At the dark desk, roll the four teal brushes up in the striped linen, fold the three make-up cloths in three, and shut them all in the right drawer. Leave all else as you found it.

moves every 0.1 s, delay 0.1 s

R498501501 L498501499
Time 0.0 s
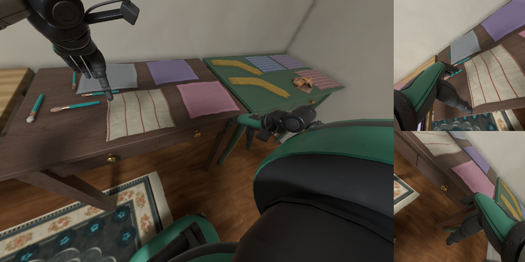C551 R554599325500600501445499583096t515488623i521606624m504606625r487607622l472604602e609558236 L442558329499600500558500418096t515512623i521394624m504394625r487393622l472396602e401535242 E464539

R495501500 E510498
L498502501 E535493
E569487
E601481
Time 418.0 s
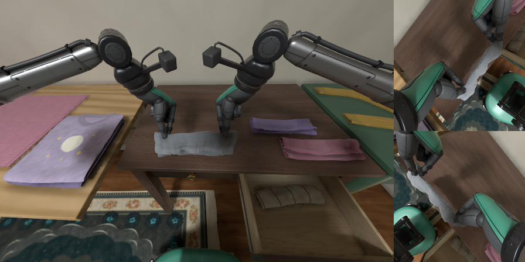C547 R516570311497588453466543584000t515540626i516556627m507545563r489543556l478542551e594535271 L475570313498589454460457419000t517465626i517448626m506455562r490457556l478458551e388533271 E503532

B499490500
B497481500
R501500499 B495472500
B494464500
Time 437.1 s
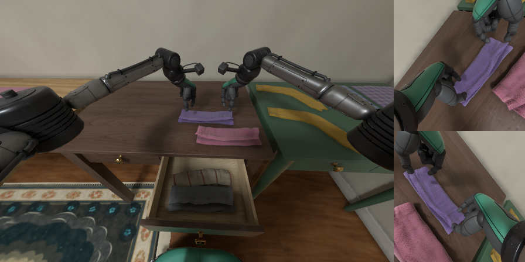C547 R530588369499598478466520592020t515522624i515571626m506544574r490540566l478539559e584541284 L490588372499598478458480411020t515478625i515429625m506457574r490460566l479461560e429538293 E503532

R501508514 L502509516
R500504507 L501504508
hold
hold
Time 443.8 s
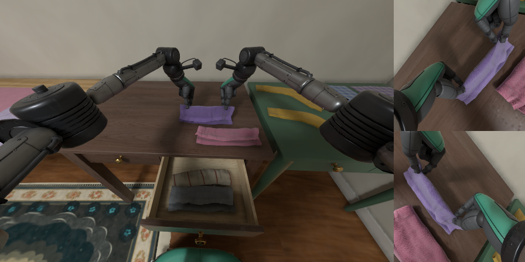C547 R529589371498595468467530589000t518536626i519553626m506545562r490543556l478542551e572539288 L488589375498595468458470414000t516462625i516444626m506455563r490457556l478458551e441537295 E503532

R501492495 L497492495
R501490493498500500500 L497490494498500500500
R501488493498500500500 L497488493498500500500
R501486493498500500500 L498487493498500501500
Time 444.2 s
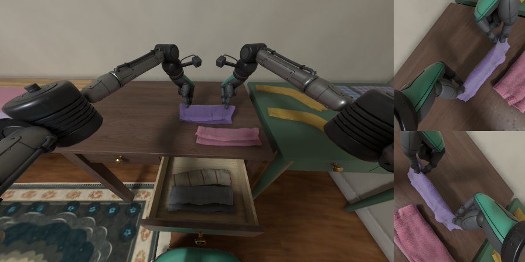C547 R528586369498594466467532589000t518536626i519553626m506545562r490543556l478542551e573538287 L488586372499594466458468415000t516462625i516444626m506455563r490457556l478458551e439537295 E503532

R501486493497500500500 L498486493498500501500
R501486493 L498486494498500500500
R501486493497500500500 L497486494497500500500
R501486493 L498486494
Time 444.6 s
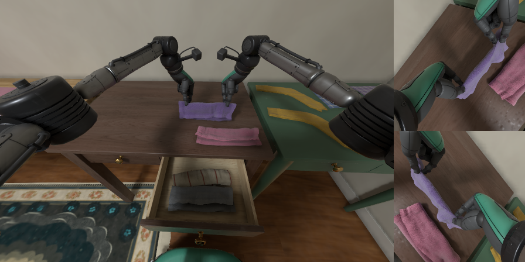C547 R528581366498593463467534588000t518536626i519553626m506545562r490543556l478542551e575536287 L488581370498593463458466416000t516462625i516444626m506455563r490457556l478458551e437535294 E503532

R501486493498500500500 L498486493498500501500
R501486493 L498486492
R501486492 L497486492499499500500
R501487492499500500500 L497487493499499500500
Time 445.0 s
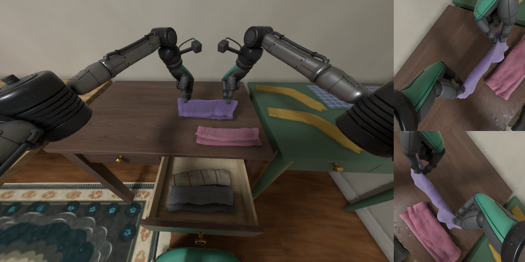C547 R528576363498592461467536587000t518536626i519553626m506545562r490543556l478542551e576535287 L488575367498592461458464417000t516462625i516444626m506455563r490457556l478458551e435533294 E503532

R501488492 L498488493
R501489494 L498489494
R501491495499500500500 L498491495499500500500
R501493496 L498494496e497494499
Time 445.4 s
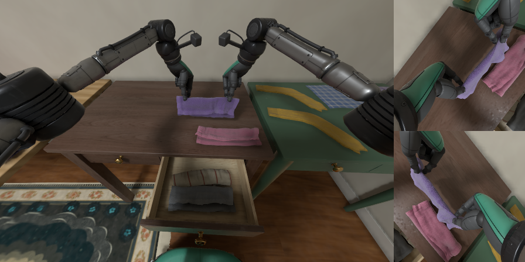C547 R528571361498592460467537587000t518536626i519553626m506545562r490543556l478542551e578533286 L487571364498592460459463417000t516462625i516444626m506455563r490457556l478458551e433531294 E503532

hold
R501498499
hold
hold
hold
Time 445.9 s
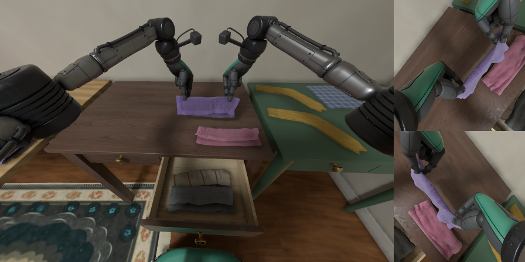C547 R528570360498591460467538587000t518536626i519553626m506545562r490543556l478542551e579533286 L488570364498591459458463417000t516462625i516444626m506455563r490457556l478458551e432530294 E503532

hold
R501499495 L498498495
R500498491 L498498490
R500498486 L497498484
R500498482e518501493 L497498479
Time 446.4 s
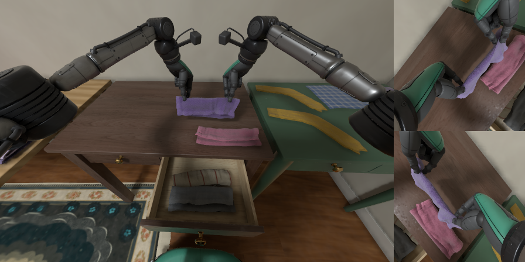C547 R528570358498591460467537587000t518536626i519553626m506545562r490543556l478542551e580533286 L487570361498591460458463417000t516462625i516444626m506455563r490457556l478458551e430530293 E503532

R499498478e520500492 L496498476
R499498476 L496498474
R499498476 L496498474
R499499476 L497498473
